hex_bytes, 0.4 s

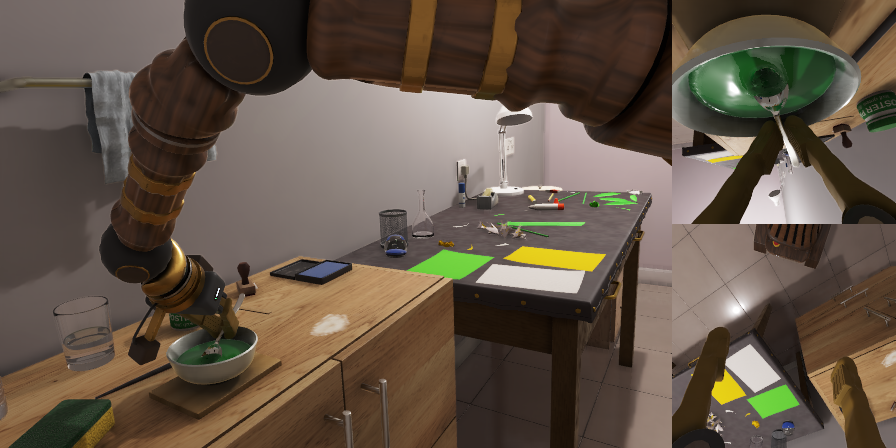R 416 10 737, 0 100 0, -99 0 -14, 100. L -179 272 643, 20 73 65, -96 0 30, 4. Camera 340, -2 21 98, 100 7 0

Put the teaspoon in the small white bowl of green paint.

80080080080080080000082C80782F800800800FFF
